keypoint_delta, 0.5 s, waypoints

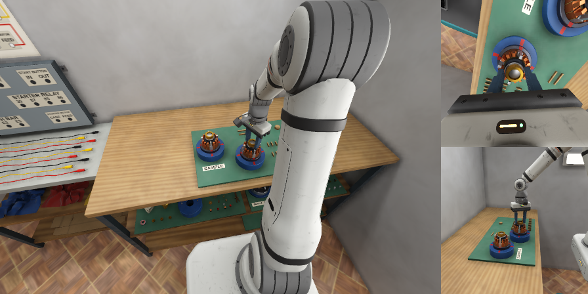R 133 550 523, 0 100 0, -60 0 80, 43. Base. Camera 680, 0 74 67, 100 0 0

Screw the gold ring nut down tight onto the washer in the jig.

R500500500486501512514501488 B500500500
